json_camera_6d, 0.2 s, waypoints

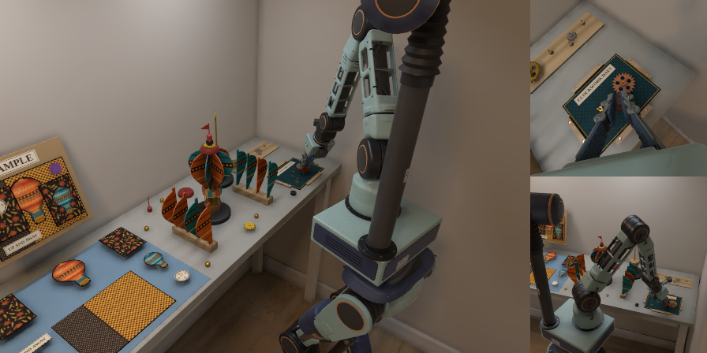R 158 -50 1528, -23 47 85, 92 -18 35, 13. Base. Camera 794, 3 -85 -52
{"arm": {"position": [0.158, -0.050, 1.528], "rotation": [-0.317, -0.863, 0.393, 0.920, -0.179, 0.349], "gripper": 0.013}, "base": [0.000, 0.000, 0.000]}

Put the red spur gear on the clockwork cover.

{"arm": {"position": [0.157, -0.045, 1.531], "rotation": [-0.317, -0.863, 0.393, 0.920, -0.179, 0.349], "gripper": 0.000}, "base": [0.000, 0.000, 0.000]}
